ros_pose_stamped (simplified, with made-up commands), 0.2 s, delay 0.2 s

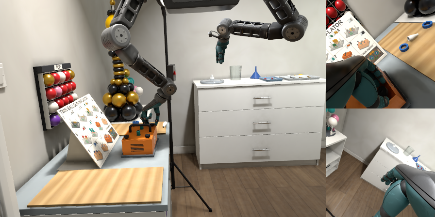R 371 -139 394, 0 0 -100, 100 -1 0, 96, tips 15 -12 123, 21 106 124, 4 106 125, -13 107 122. L 71 265 106, -1 0 -100, -19 -98 1, 30, tips 15 -24 125, 24 -69 126, 6 -69 126, -10 -40 66. Base. Camera -1239 100 476, 97 7 -22, 6 -100 -6
right_pose: {position: {x: 0.3707, y: -0.1387, z: 0.3942}, orientation: {x: -0.710, y: -0.704, z: 0.000, w: 0.000}}
right_gripper: {position: 0.0960}
right_thumb: {thumb_x: 0.0149, thumb_y: -0.0120, thumb_z: 0.1231}
right_index: {index_x: 0.0211, index_y: 0.1056, index_z: 0.1242}
right_middle: {middle_x: 0.0039, middle_y: 0.1063, middle_z: 0.1253}
right_ring: {ring_x: -0.0125, ring_y: 0.1067, ring_z: 0.1216}
left_pose: {position: {x: 0.0706, y: 0.2651, z: 0.1056}, orientation: {x: 0.995, y: -0.095, z: -0.004, w: 0.002}}
left_gripper: {position: 0.0300}
left_thumb: {thumb_x: 0.0148, thumb_y: -0.0241, thumb_z: 0.1246}
left_index: {index_x: 0.0240, index_y: -0.0689, index_z: 0.1257}
left_middle: {middle_x: 0.0061, middle_y: -0.0693, middle_z: 0.1257}
left_ring: {ring_x: -0.0100, ring_y: -0.0400, ring_z: 0.0656}
base: {forward: 0.0000, left: 0.0000, turn_left: 0.000}

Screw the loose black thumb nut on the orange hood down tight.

right_pose: {position: {x: 0.3703, y: -0.1390, z: 0.3940}, orientation: {x: -0.710, y: -0.704, z: 0.000, w: 0.000}}
left_pose: {position: {x: 0.0687, y: 0.2649, z: 0.1055}, orientation: {x: 0.943, y: 0.333, z: -0.005, w: -0.003}}
left_gripper: {position: 0.0175}
left_thumb: {thumb_x: 0.0148, thumb_y: -0.0301, thumb_z: 0.1246}
left_index: {index_x: 0.0240, index_y: -0.0618, index_z: 0.1258}
left_middle: {middle_x: 0.0061, middle_y: -0.0633, middle_z: 0.1257}
left_ring: {ring_x: -0.0099, ring_y: -0.0400, ring_z: 0.0657}
base: {forward: -0.0003, left: 0.0000, turn_left: 0.000}
